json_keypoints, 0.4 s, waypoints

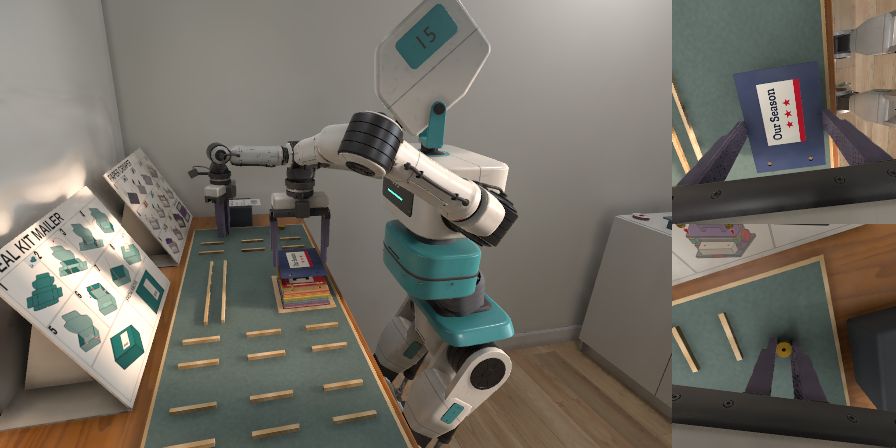R 591 -362 24, 0 0 -100, -38 -92 0, 21. L 389 10 87, 0 0 -100, -100 -3 0, 108. Base. Camera 503 885 505, -21 -91 -35, -98 21 3
{"right": {"points": [591.4, -361.9, 144.4, 598.9, -343.2, 24.4, 583.4, -380.6, 24.4]}, "left": {"points": [388.6, 10.4, 207.3, 324.8, 8.6, 87.2, 452.8, 12.1, 87.4]}, "base": [0.0, 0.0, 0.000]}

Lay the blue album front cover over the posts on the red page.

{"right": {"points": [591.5, -362.1, 144.5, 597.3, -346.9, 24.5, 584.7, -377.1, 24.5]}, "left": {"points": [387.9, 23.5, 205.3, 327.1, 21.9, 85.2, 449.2, 25.1, 85.5]}}
